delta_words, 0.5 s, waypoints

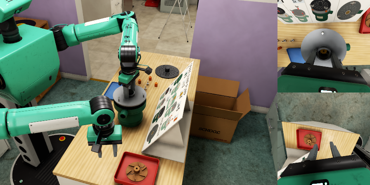R -107 694 517, 1 100 0, -100 1 -7, 42. L -39 695 864, 1 100 0, -47 1 -88, 48. Base. Camera 873, 0 63 78, 100 -1 0

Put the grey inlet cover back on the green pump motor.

R near 1 tipaway 1 L down 12 tipaway 0 close 10 B500500500
